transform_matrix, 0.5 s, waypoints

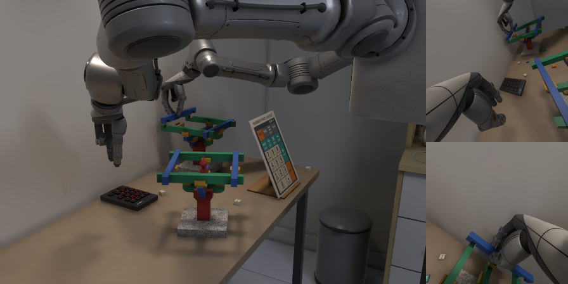R 759 -69 983, 0 -3 -100, 99 11 0, 9, tips 16 36 134, 26 61 136, 7 61 136, -12 47 60. L 575 356 979, 0 0 -100, -82 57 0, 25, tips 15 -30 134, 25 -71 135, 7 -71 135, -11 -43 71. Base. Camera -129 960 1288, 55 -78 -29, -82 -58 0
right matrix: -0.108 0.994 0.002 0.759 0.994 0.108 -0.026 -0.069 -0.026 -0.001 -1.000 0.983; gripper: 0.009; thumb: 0.016 0.036 0.134; index: 0.026 0.061 0.136; middle: 0.007 0.061 0.136; ring: -0.012 0.047 0.060
left matrix: -0.569 -0.822 -0.003 0.575 -0.822 0.569 0.001 0.356 0.000 0.003 -1.000 0.979; gripper: 0.025; thumb: 0.015 -0.030 0.134; index: 0.025 -0.071 0.135; middle: 0.007 -0.071 0.135; ring: -0.011 -0.043 0.071
base: 0.000 0.000 0.000

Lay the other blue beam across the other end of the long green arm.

right matrix: -0.125 0.992 0.005 0.758 0.992 0.126 -0.028 -0.069 -0.029 0.002 -1.000 0.976; gripper: 0.000; thumb: 0.018 0.052 0.130; index: 0.024 0.054 0.133; middle: 0.006 0.053 0.132
left matrix: -0.569 -0.822 -0.003 0.575 -0.822 0.569 0.001 0.355 0.000 0.003 -1.000 0.979; gripper: 0.026; thumb: 0.015 -0.029 0.134; ring: -0.011 -0.044 0.071
